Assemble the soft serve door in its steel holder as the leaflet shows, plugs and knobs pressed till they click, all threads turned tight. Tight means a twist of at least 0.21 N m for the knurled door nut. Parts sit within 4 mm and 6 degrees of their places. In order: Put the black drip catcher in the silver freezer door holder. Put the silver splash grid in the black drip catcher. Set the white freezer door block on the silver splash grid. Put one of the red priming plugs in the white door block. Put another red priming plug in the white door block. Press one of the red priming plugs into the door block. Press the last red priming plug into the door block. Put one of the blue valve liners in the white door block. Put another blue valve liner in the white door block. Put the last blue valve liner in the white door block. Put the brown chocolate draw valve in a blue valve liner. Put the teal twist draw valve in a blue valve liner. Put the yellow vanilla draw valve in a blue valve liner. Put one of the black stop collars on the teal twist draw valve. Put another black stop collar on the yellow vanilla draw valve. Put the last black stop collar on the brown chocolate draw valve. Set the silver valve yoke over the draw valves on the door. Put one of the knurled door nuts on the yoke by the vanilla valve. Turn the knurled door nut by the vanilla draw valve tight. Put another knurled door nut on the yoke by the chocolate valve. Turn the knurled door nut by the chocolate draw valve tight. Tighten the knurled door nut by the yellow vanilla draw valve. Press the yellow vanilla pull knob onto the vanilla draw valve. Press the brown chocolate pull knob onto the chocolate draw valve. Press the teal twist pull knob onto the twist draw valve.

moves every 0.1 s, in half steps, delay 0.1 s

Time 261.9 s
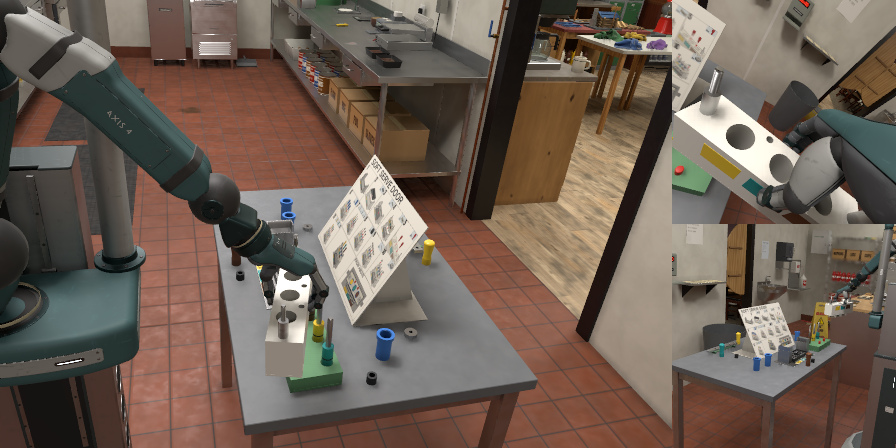C530 R488651452502600509600498499052t516513624i521579625m503580625e392541437

B428499497
B428499495
B430499495
B432499495
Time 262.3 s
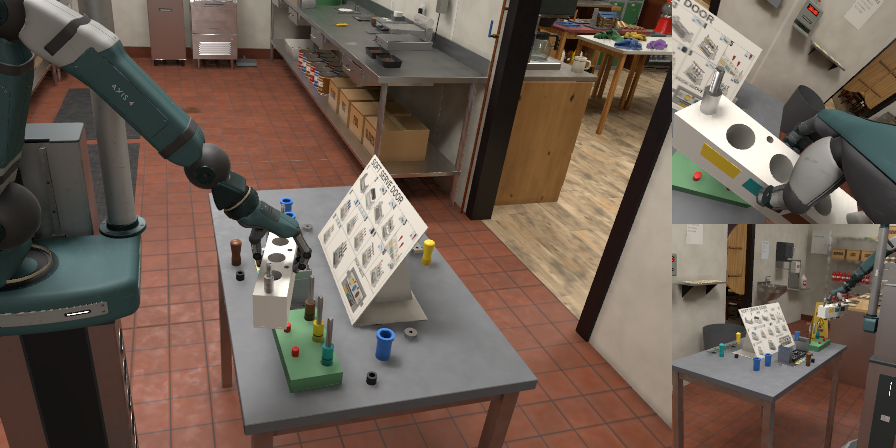C530 R479651481502600509600498498052t516513624i521579625m503580625e384541466

B436499494
B441499495
B446499495
B453499495
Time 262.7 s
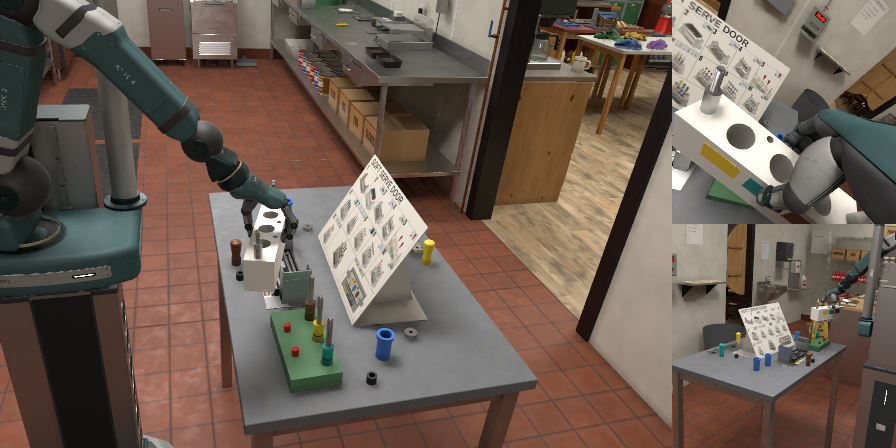C530 R472651507502600509600498498052t516513624i521579625m503580625e376541492

B461499495
B469499496
Rt503545485 B478499496
B487499497
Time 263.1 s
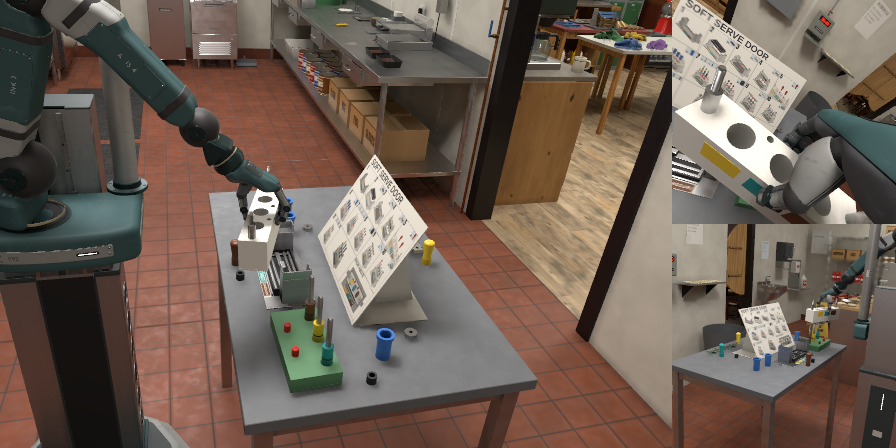C530 R468651523502600509600498497052t516513624i521579625m503580625e372541509

B495499501
B500499511
B501499525
B500499541
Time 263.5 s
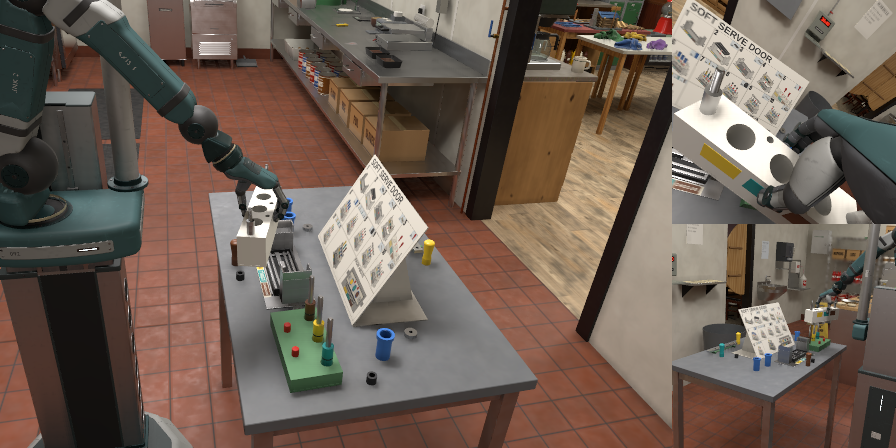C530 R467651526502600509600498497052t515513624i521579625m503580625e371541512

R497494505 B500499552
B500499561
R498494500 B500499569
B501499574
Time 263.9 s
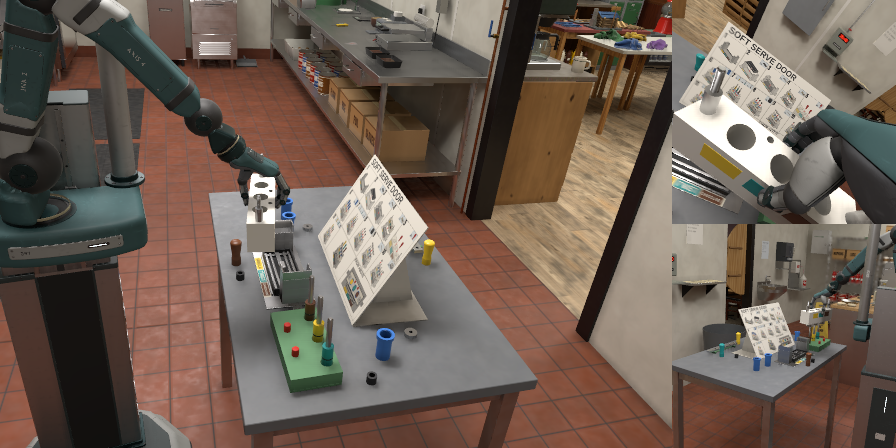C530 R466651543501600510599498511052t515513624i521579625m503580625e372541515

B501499577
B500499578
B500499575
B501499568
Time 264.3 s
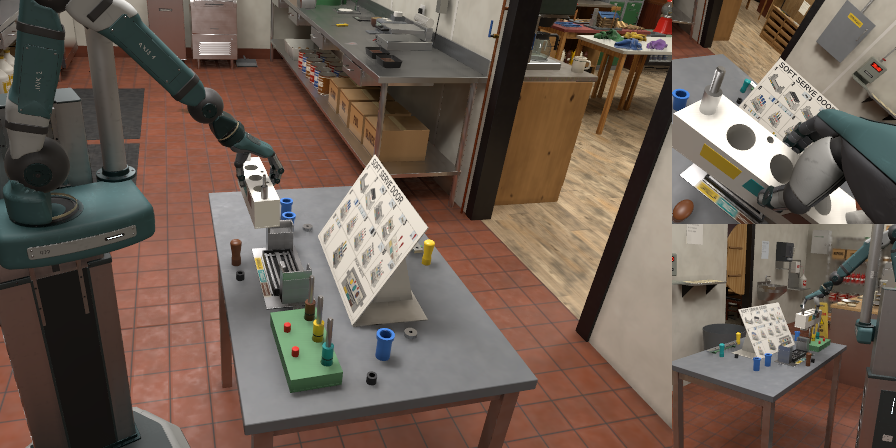C530 R459651568499600510594498533052t515513624i521579625m503580625e374541521

B501499561
B501499552
B501499540
B500499526
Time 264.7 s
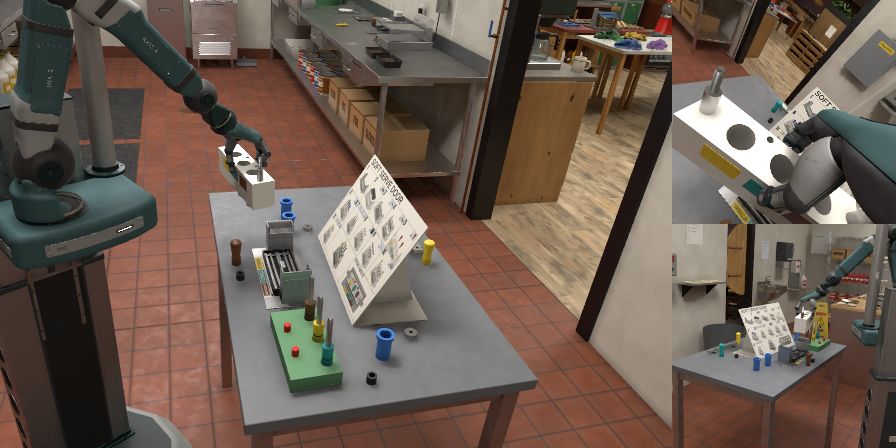C530 R449651587497600509587498550052t515513624i521579625m503580625e374541525

R501494496 B500499512
hold
hold
hold
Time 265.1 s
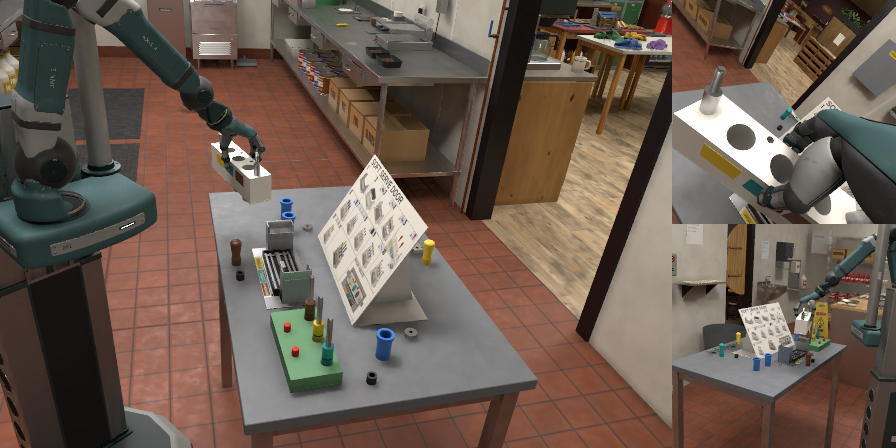C530 R446650592497600509584498554052t515513624i521579625m503580625e374541526

hold
R513502488500504500500
R532512474500510500500
R561526453500518500500
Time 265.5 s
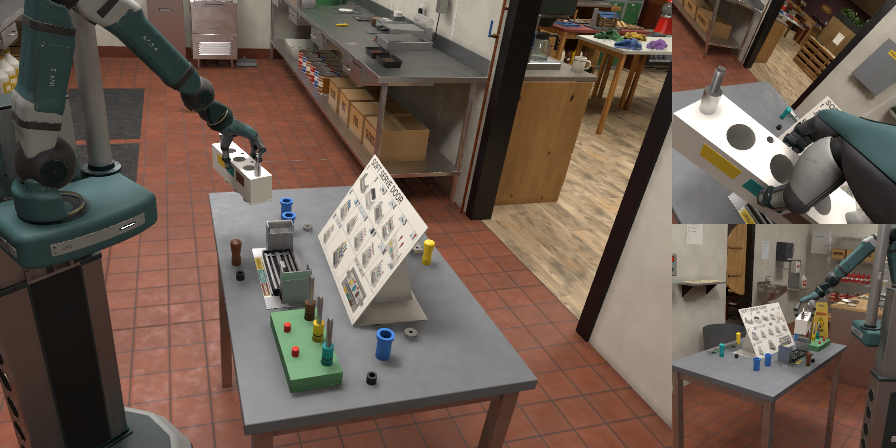C530 R447651591497600509585498553052t515513624i521579625m503580625e375541527

R584538438500524500500
R597546426500526500500
R599546422498526499500
R589544430498522499500
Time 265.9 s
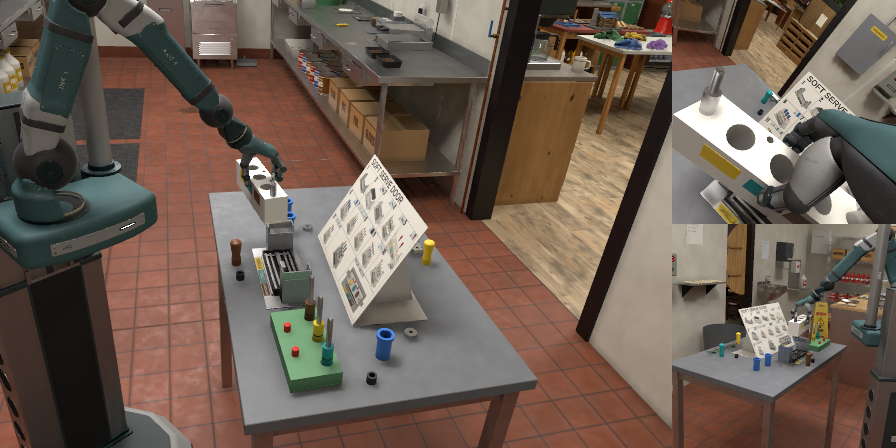C530 R463659581497600510592499539052t515513624i521579625m503580625e386545530

R575540439498518499500
R549532457500512500500
R526522476
R510508487501502498500
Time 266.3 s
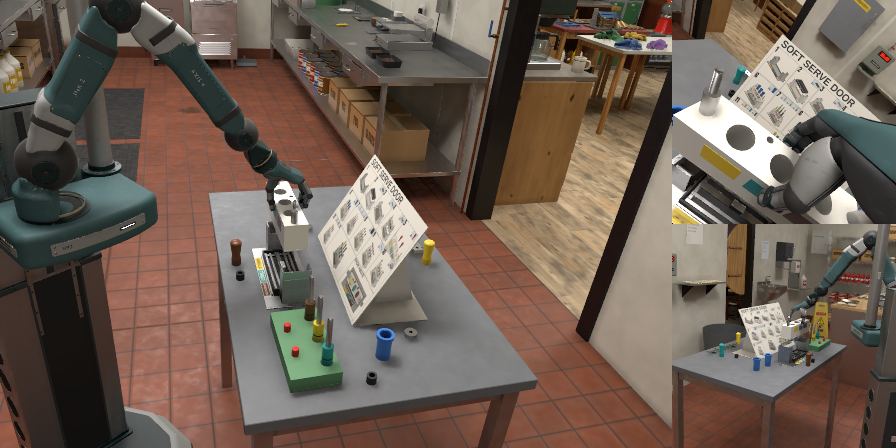C530 R479669570498600509596500527052t515513624i521579625m503580625e400551531

hold
hold
hold
R498494499500500500500
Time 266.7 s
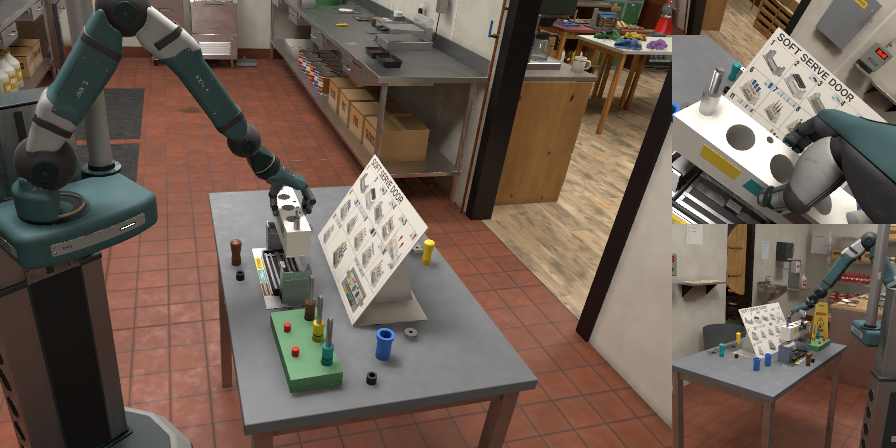C530 R480671568498600509597499525052t515513624i521579625m503580625e402552531

hold
R498496499
R499500497
R499504497501500498500
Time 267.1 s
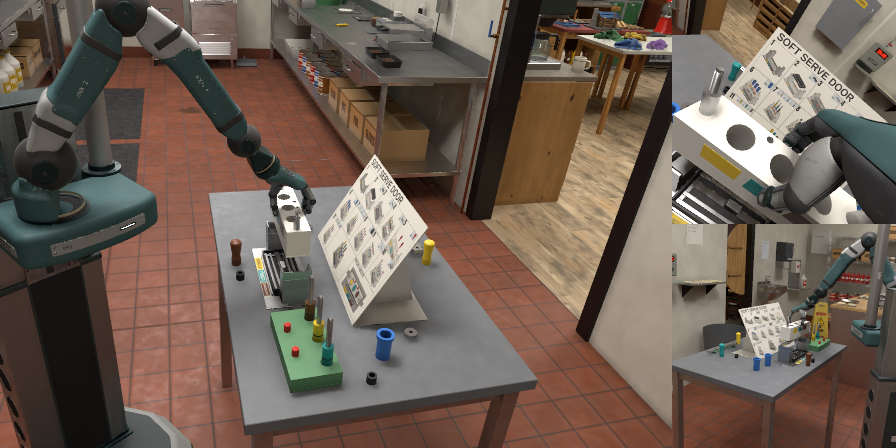C530 R480671568498600509597499525052t515513624i521579625m503580625e402552531

R499506497
R499506497
R498504499
R498504499
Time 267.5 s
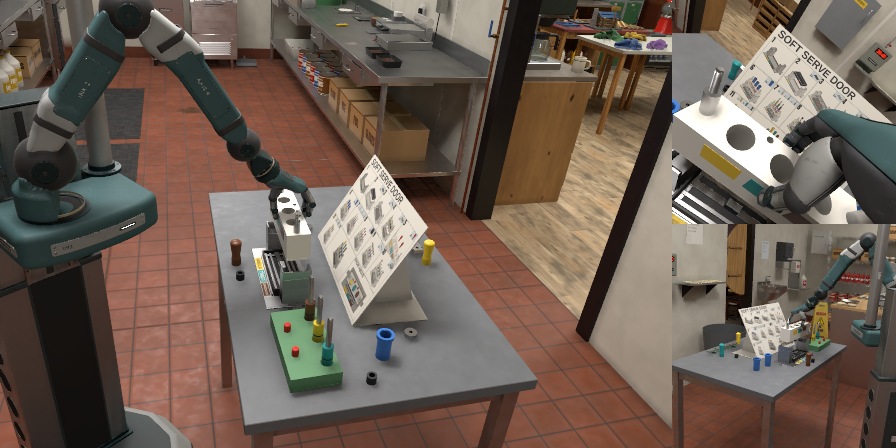C530 R480673568499600509597498525052t515513624i521579625m503580625e403553532

R498506499
R498506499
R498504499
R498504499
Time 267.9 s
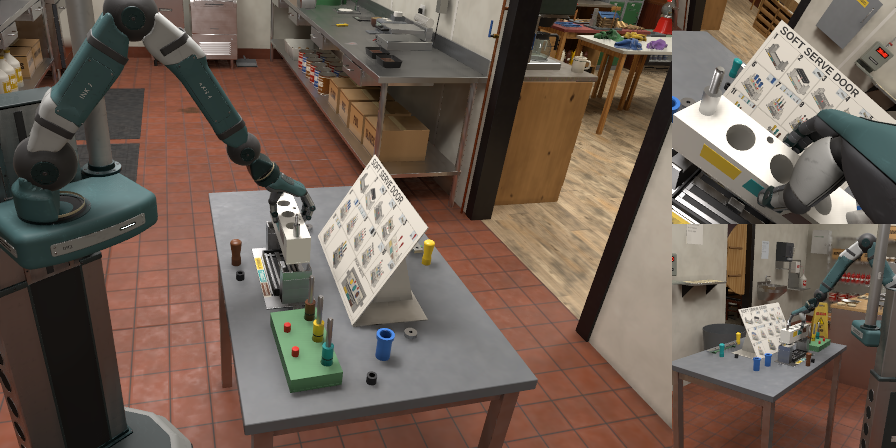C530 R480676568499600509597499525052t515513624i521579625m503580625e405554533

R499506497
R499506497
R498506499
R498504499
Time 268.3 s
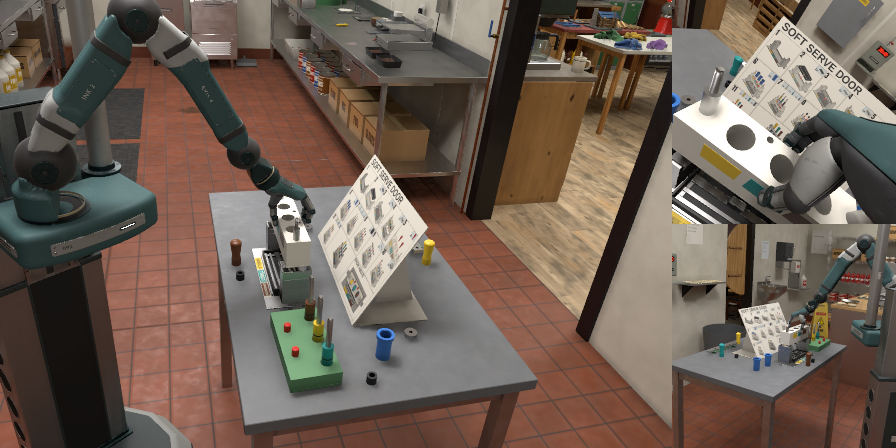C530 R480678568499600509597499525052t515513624i521579625m503580625e407555533

R498504499
R498504499
R498506499
R498506499
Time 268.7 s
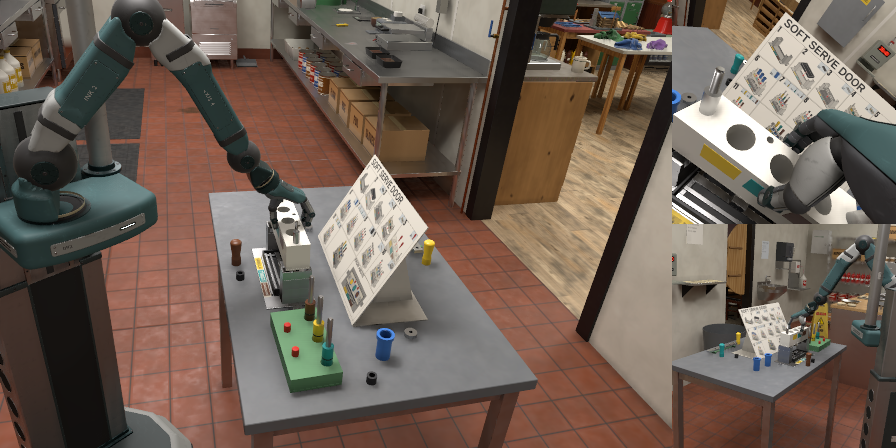C530 R480680568499600509597498525052t515513624i521579625m503580625e408556534

R499506497
R501506498
R502508501
R501508503
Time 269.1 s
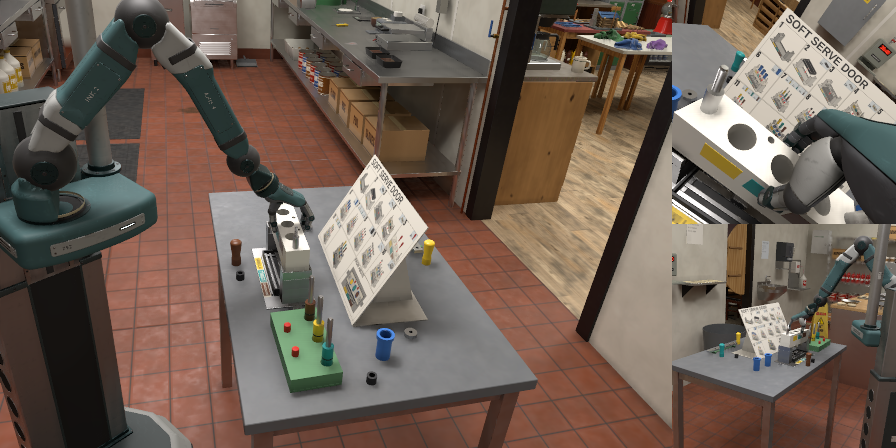C530 R480683567499600509597499525052t514513624i521579625m503580625e410557534

R499508502t506545485i500470493
R499494502500500500500 B500500500
hold
hold
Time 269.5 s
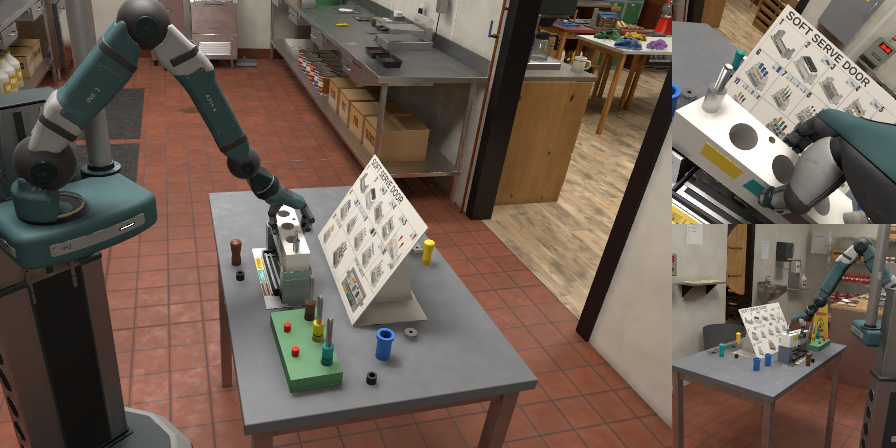C530 R480683567498600509597499525052t514513624i521579626m503580625e410558534

R499496502
hold
hold
hold
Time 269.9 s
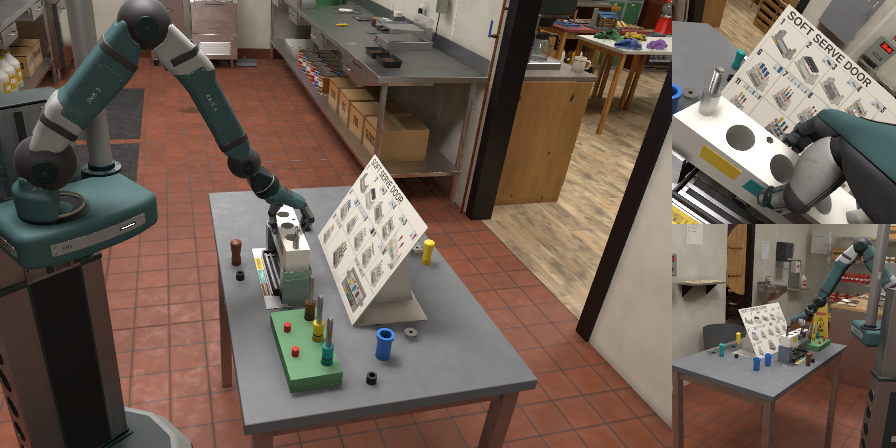C530 R480684568498600509597499525052t515513624i521579626m503580625e410558535

R499494502499498497500
hold
R500496500
R500500500
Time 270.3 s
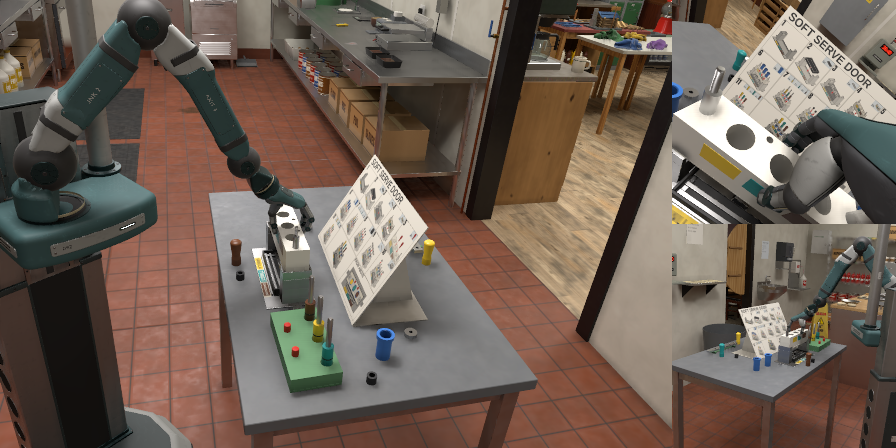C530 R480684568499600509597499526052t515513624i521579626m503580625e410558535

R500504500
R500506500
R500506500
R500504500
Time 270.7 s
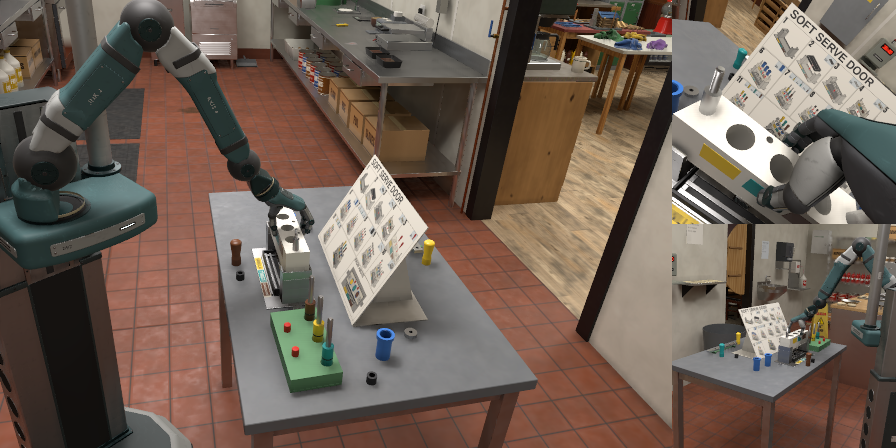C530 R480686568499600509597499526052t515513624i521579626m503580625e411559535

R500504500
hold
hold
R500496500
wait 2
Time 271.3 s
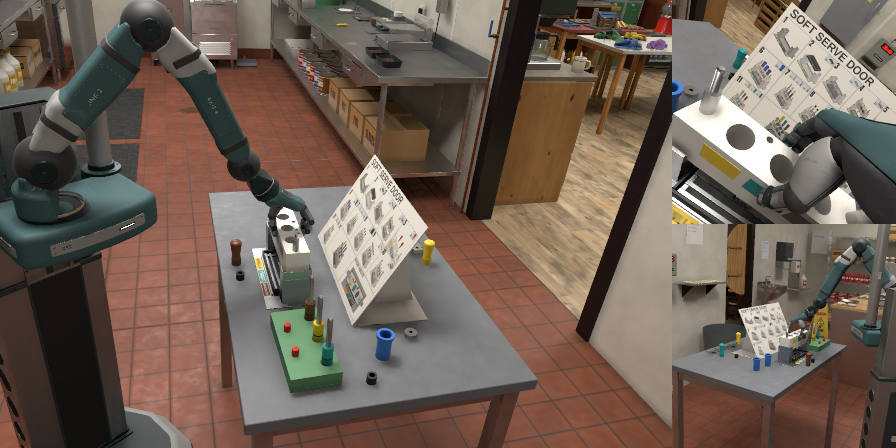C530 R480686568499600509597499526052t515513624i521579626m503579625e412559535

hold
R498494499500500500500
hold
hold
hold
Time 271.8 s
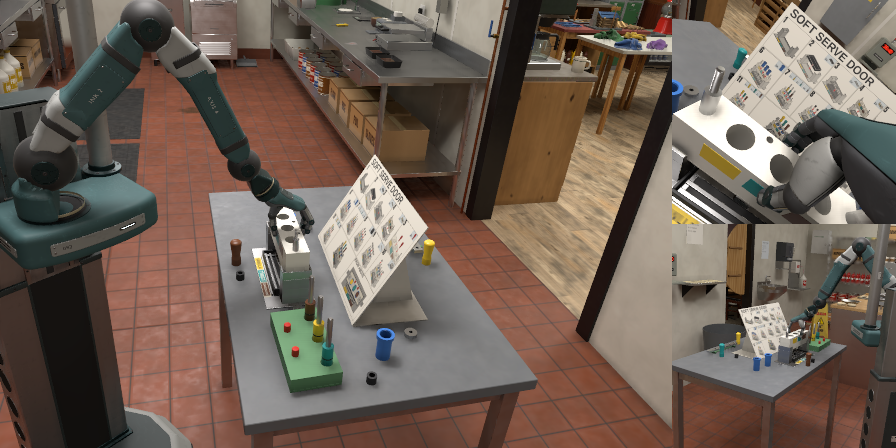C530 R480685568499600509597499526052t515513624i521579626m503580625e411559535

R500500500t505539489i499474494m500487497
R500508500t502517498i500489499m500495499
R500494500t500499500i500501500m500501500
R498474499t500498500i500503500m500503500
R493452495500502500500t500496500i500505500m500505500
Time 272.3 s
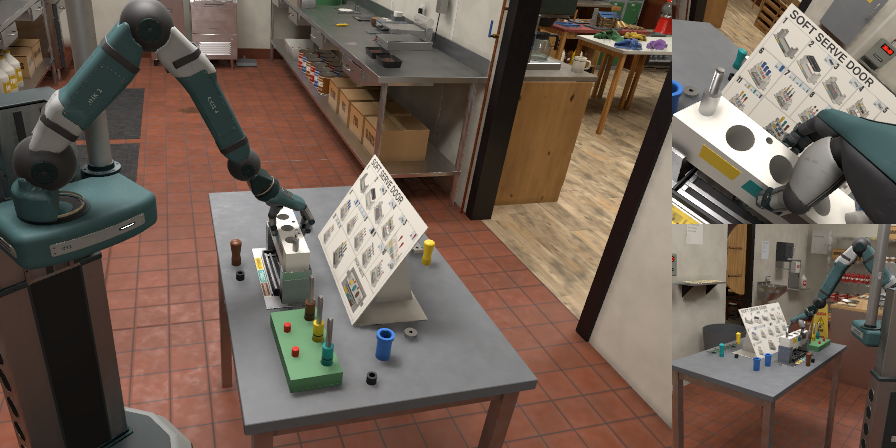C530 R480685568499600509597499526056t515510625i521580626m503580625e411559535

R482440485t500503500i500499499m501494500
R464450460500504500500t500502500i500501499m501488500
R445466438498508499500t500501500i500502500m501488500
R434488415497512501500t500509500i500494500m500499500
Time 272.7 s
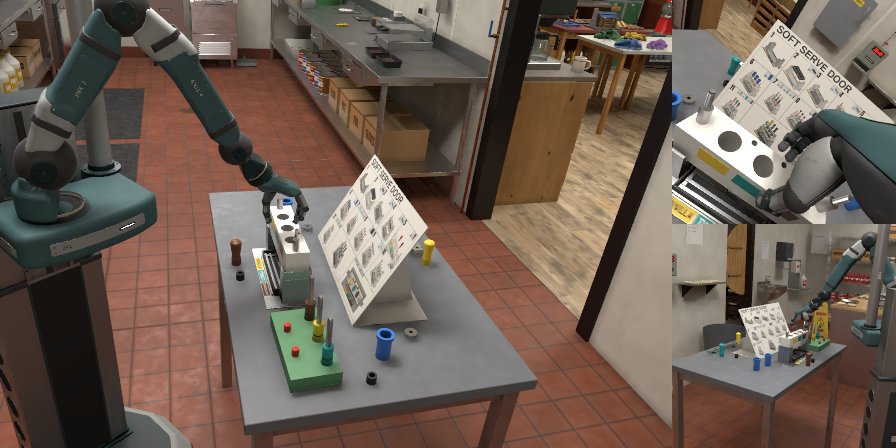C530 R475673562500600509597498523052t515511625i521582625m504574625e402551531

R437508396497516501500t501526496i499481498m500497498
R461526384496522500500t500509500i500491500m500497500
R487536377495524502500t500505499i500496499m500495499
R503544375495526502500t501517495i500488497m500490498
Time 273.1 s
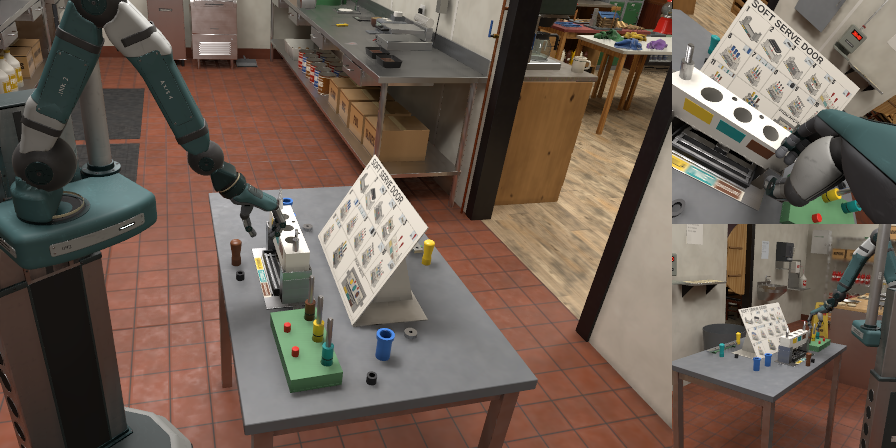C530 R465675541501600508599498510029t515526624i521570625m504570625e394547523

R511548371495528502500t500503500i500497500m500499500
R507548370495526502500t501515496i500489498m500496499
R505546369493526502500t499490503i500505502m500504502
R516542369493526502500
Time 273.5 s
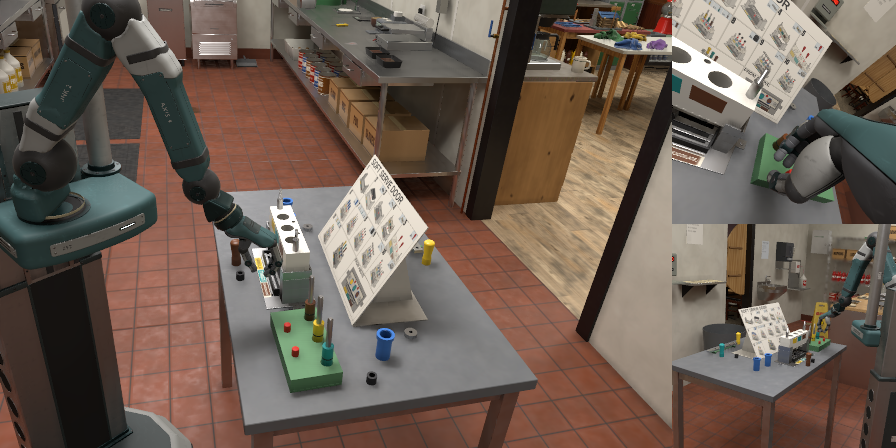C530 R467684516501600504600500491011t516537621i521561623m504564624e403550515

R536536374495524502500
R563526387496518500500
R581516401496514500500
R581512418497510501500
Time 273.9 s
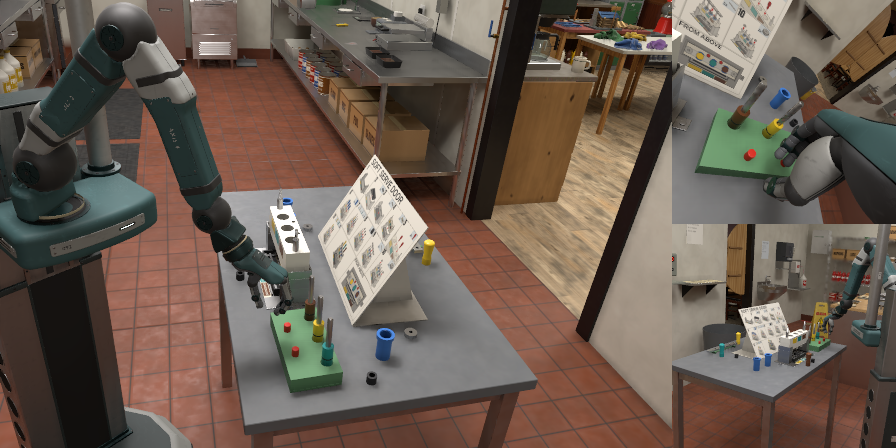C530 R477690493500600501597500476027t515526624i521568625m504568625e412557505

R570514435497506501500
R548520459498504499500
R525522475
R509514488
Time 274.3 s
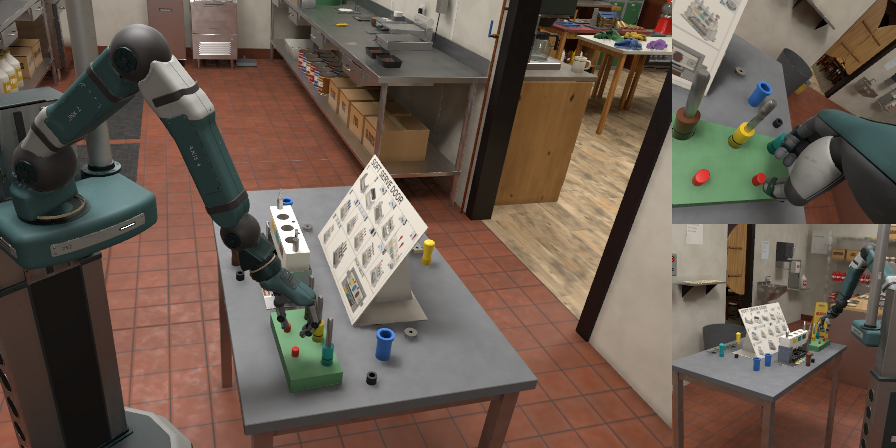C530 R490693482499600501596501472027t515526624i521568625m504568625e419564499

R501506496
hold
hold
R501518498
R501536498
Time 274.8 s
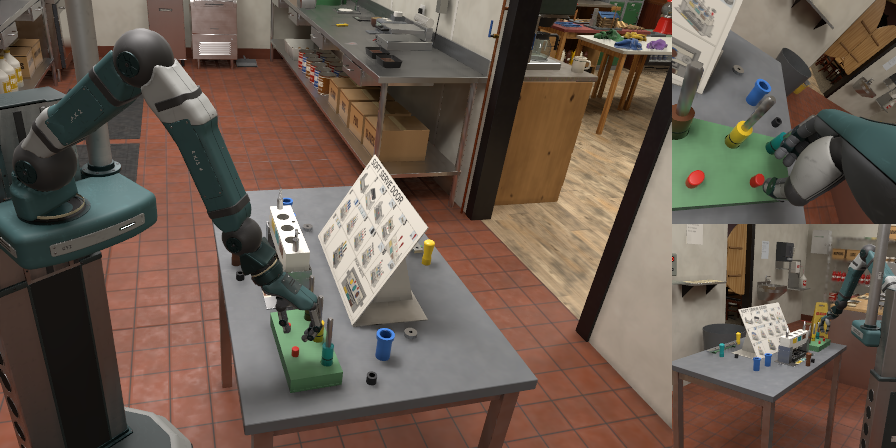C530 R491694481500600500596500472027t515526624i521568625m504568625e420566498

R501548498
R500550500
R498542499
R498530499
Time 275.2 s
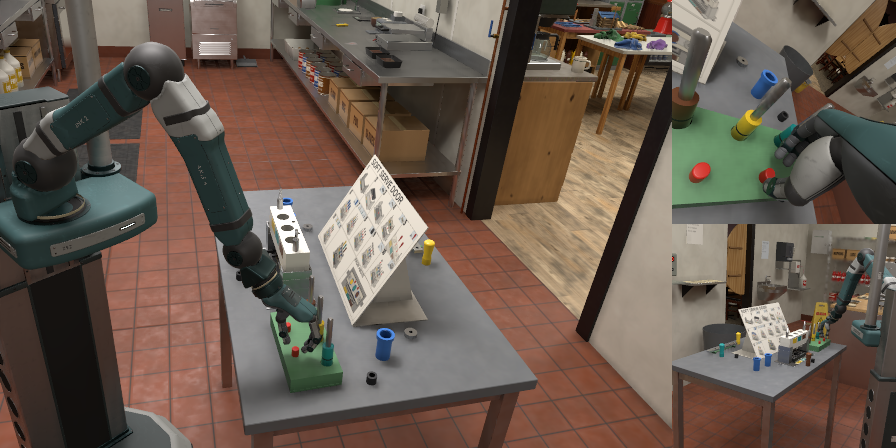C530 R491703481500600500596500472027t515526624i521568625m504568625e425571496

R500516500
hold
hold
Rt500506500i500495500m500495500
hold
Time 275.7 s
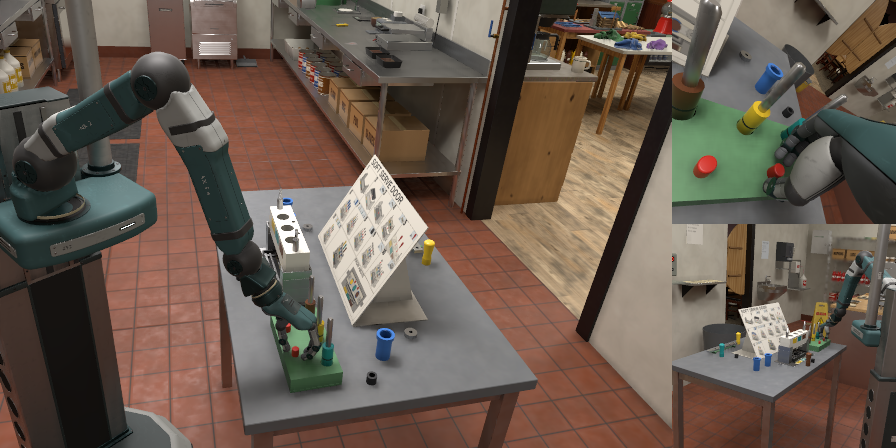C530 R491706481500600500596500472027t515526624i521568625m504568625e427574496

Ri500495500m500494500
Rt500504500i500495500m500494500
Rt500504500i500495500m500494500
Rt500504500i500495500m500494500
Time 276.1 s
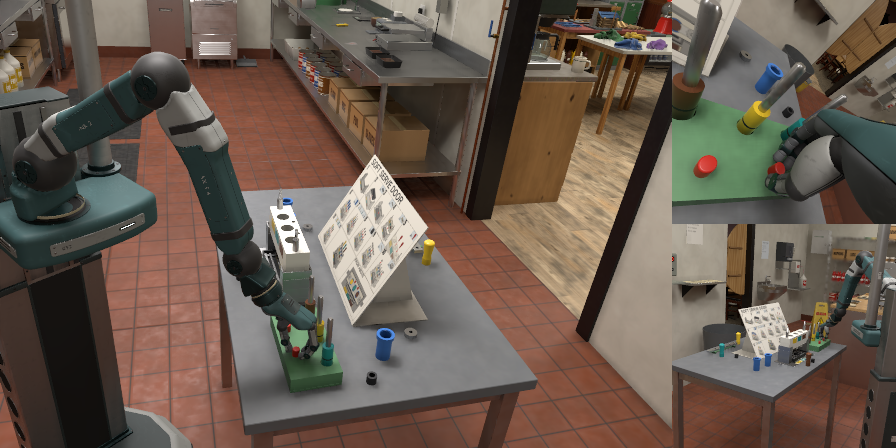C530 R491706481500600500596500472015t515532624i521562625m504561626e427574496

Rt500499500m500494500
Rt500503499i500498499m500499499
Rt501508497i500496498m500499498
Rt501514496i500495498m500499498
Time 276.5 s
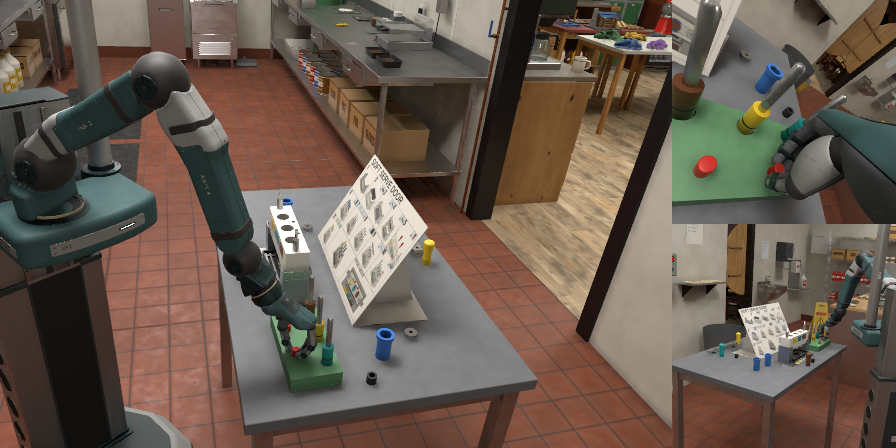C530 R491706481500600500596500472011t515531625i521558626m504556626e427574496

Rt501514496i500493498m500497499
Rt501510497i500494498
Rt501507498
Ri499494498
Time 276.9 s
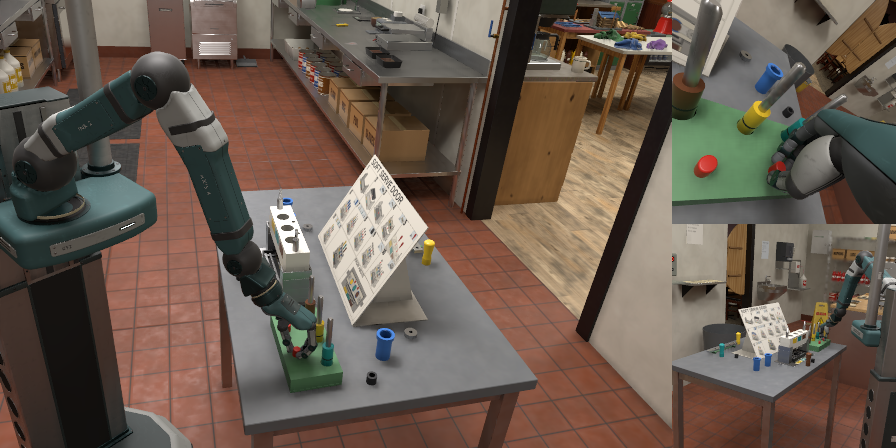C530 R491706481500600500596500472008t515535624i522559625m504557626e427574496

hold
hold
R500482500
R499458502498498499500
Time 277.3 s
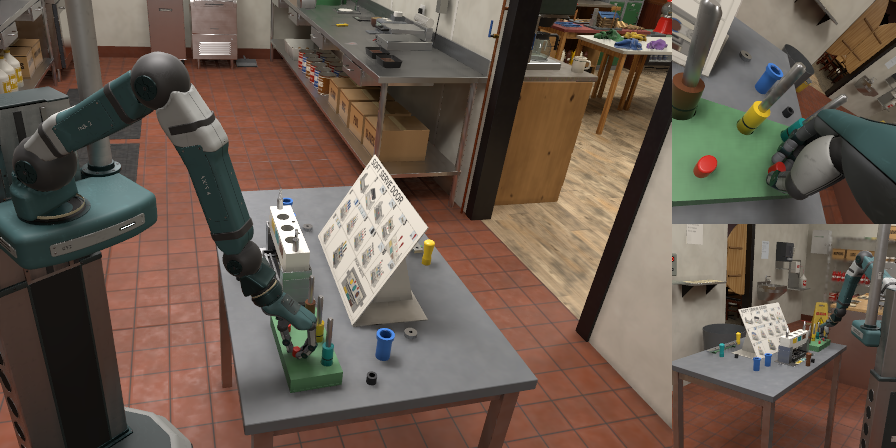C530 R491706481500600500596500472009t515534624i521558625m504557626e427574496

R495424509
R488398519500496500500
R476394544500492500500
R463404569500486500500t501510497i500493498
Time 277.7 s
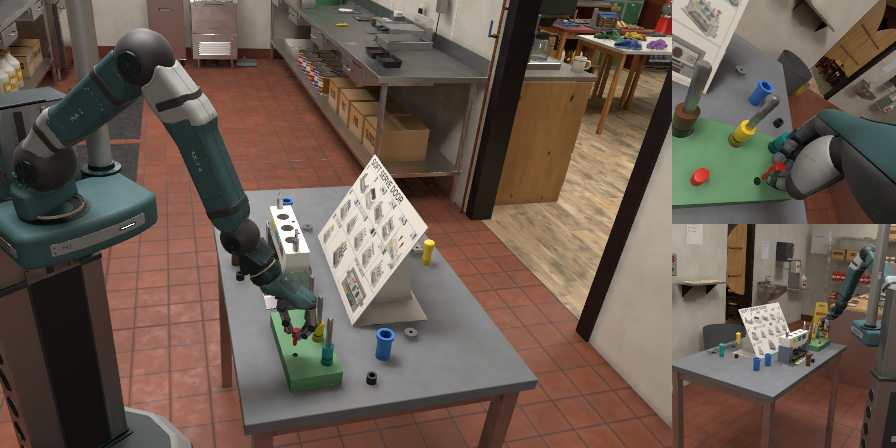C530 R490691483500600500596499473009t515534624i521558625m504557625e418563499

R451426593500482500500t501511497m500496498
R444444605500478500500i499492497
R447454615500476500500
R454458619499472502500m501496498
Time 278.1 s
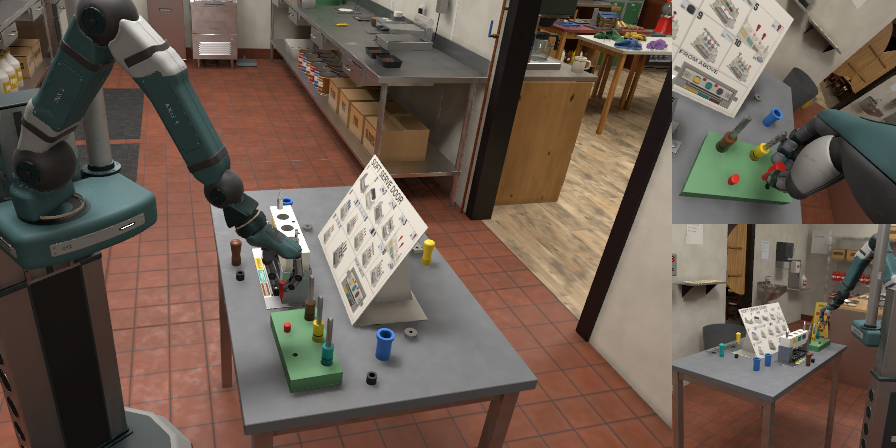C530 R480674500501600499599498486008t515535624i521558625m504557625e401550509

R471462626499470502500
R492466632502468501500
R516472635502468501500
R536476634500470500500
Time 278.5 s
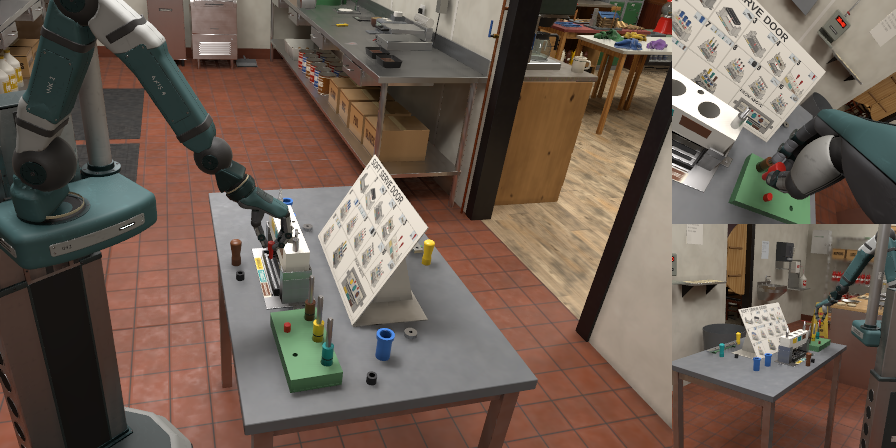C530 R473666524502600499600498507008t515534624i521558625m504556625e390545517

R548484632500472500500
R549492628500474500500
R541516610501478498500
R531536585501484498500
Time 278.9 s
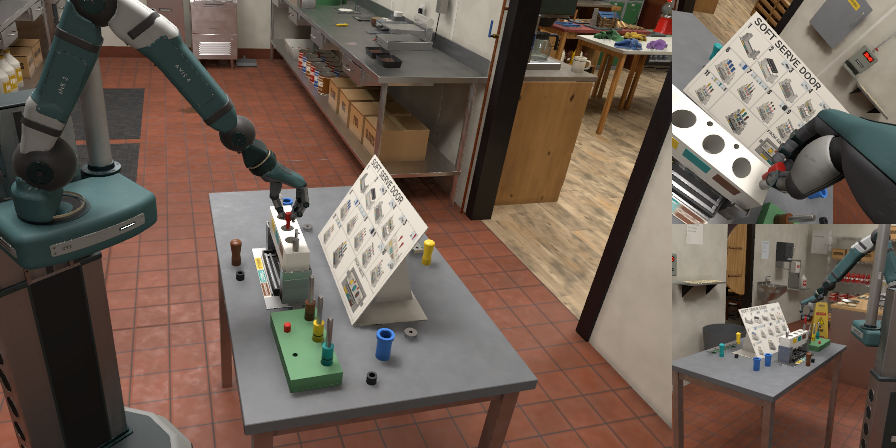C530 R482661550502600498596499528008t515534624i521558625m504556625e394547524

R518542552
R506536524
R499522508t501510497i500494498m500497499
Rt501508498i500495499m500498499
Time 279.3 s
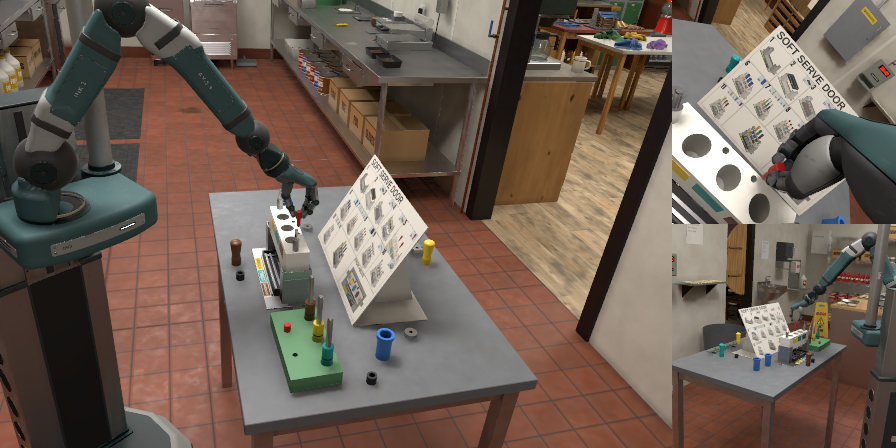C530 R486668561502600499594498534008t515534624i521558625m504556625e403552529

hold
R499502502500500500500
hold
R500506500503502497500
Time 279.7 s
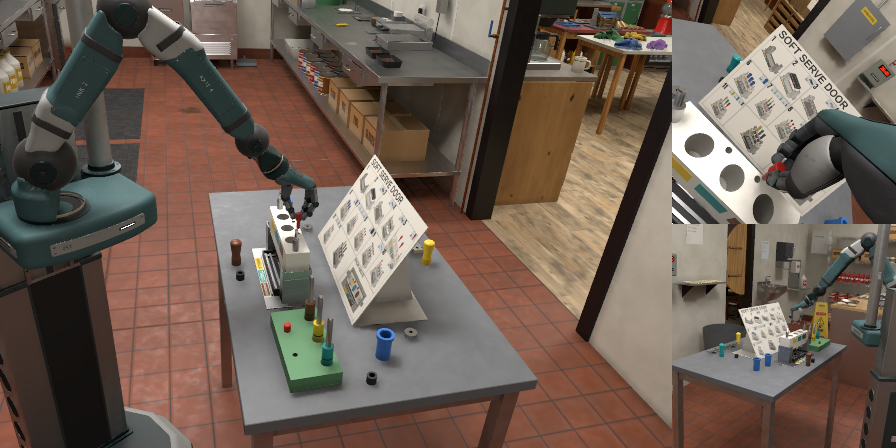C530 R486669562502600499594498535009t515534624i521558626m504557625e403552530

R497510501506504496500
R497514501505504498500
R500514500
R501514498
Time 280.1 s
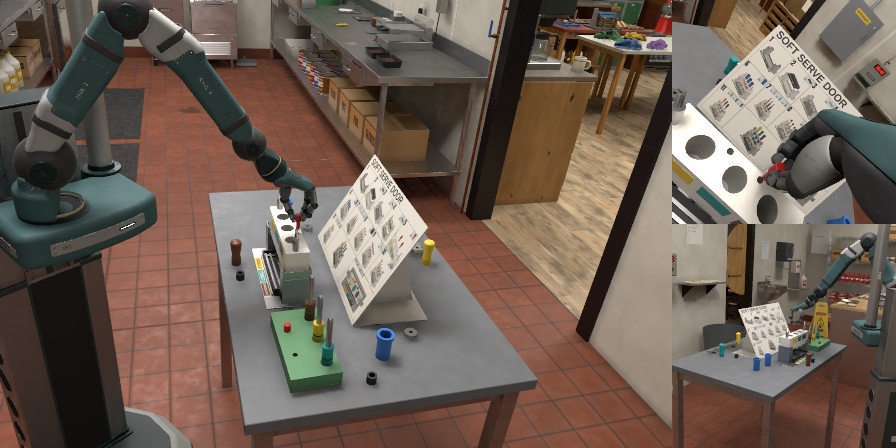C530 R486671562504600502595495532009t515534624i521558626m504557625e404553530

R500512500
R500512500
R498512499
R500512500
